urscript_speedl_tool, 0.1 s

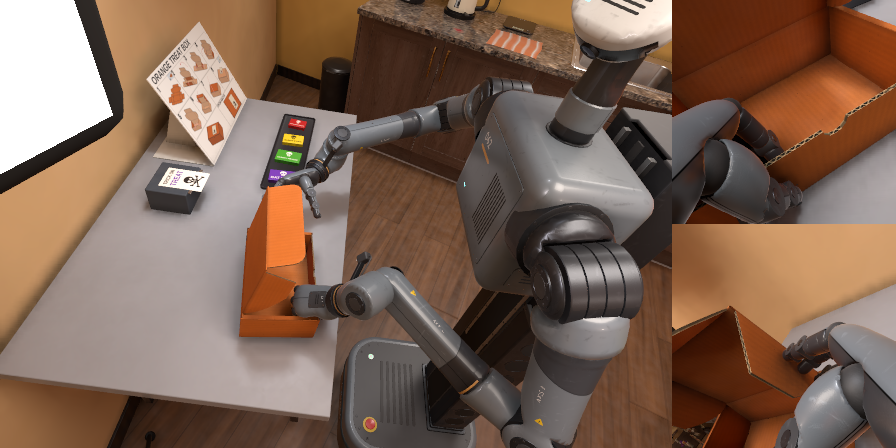R -24 656 642, 5 25 -97, -100 -2 -6, 96, tips 17 -13 122, 29 109 122, 6 110 124, -18 107 121. L 37 775 469, 5 94 33, 100 -4 -6, 0, tips 17 -37 123, 24 -51 123, 6 -50 123, -13 -48 120. Base. Camera 804, 9 73 68, 99 -12 0

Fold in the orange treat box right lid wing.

speedl(in_tool([0.025, 0.071, 0.122, 0.00, 0.00, 0.00]), a=5) # right
rq_move(0) # right
set_thumb([0.000, 0.000, 0.000]) # right
set_index([0.006, -0.013, 0.009]) # right
set_middle([0.000, 0.000, 0.000]) # right
set_ring([0.000, 0.000, 0.000]) # right
speedl(in_tool([0.000, 0.000, 0.000, 0.00, 0.00, 0.00]), a=5) # left
rq_move(254) # left
set_thumb([0.000, 0.000, 0.000]) # left
set_index([0.000, 0.000, 0.000]) # left
set_middle([0.000, 0.000, 0.000]) # left
set_ring([0.000, 0.000, 0.000]) # left
set_base([0.000, 0.000, 0.00])
